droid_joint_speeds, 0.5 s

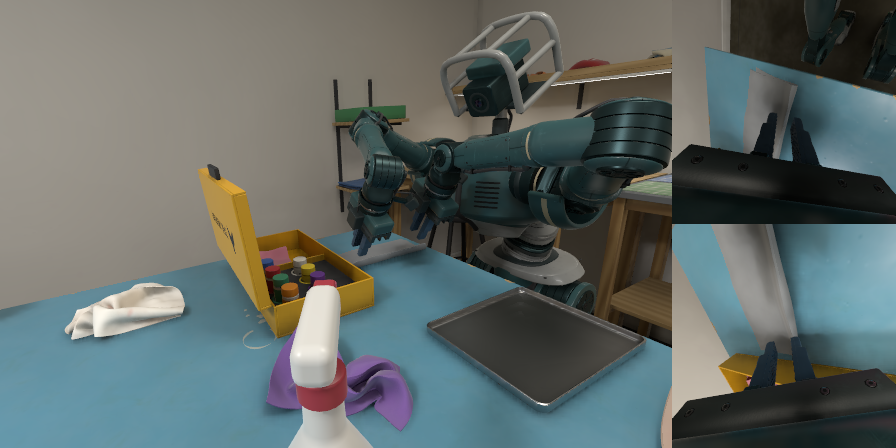R joints 117 -9 -115 71 -65 102 -112, 447 3 58, 2 -50 -87, -2 87 -50, 20. L joints 118 39 -101 135 -72 51 -85, 288 9 68, 3 -49 -87, -3 87 -49, 20. Torso joints 260. Base. Camera 792 668 338, -38 -88 -29, -91 41 -6

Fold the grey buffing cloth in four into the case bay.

[0.06, 0.40, 0.14, 0.24, 0.12, -0.22, 0.23, 0.45, 0.26, 0.37, 0.03, -0.05, 0.44, 0.83, -0.46, 0.82, -0.003, 0.000, 0.000, 0.000]
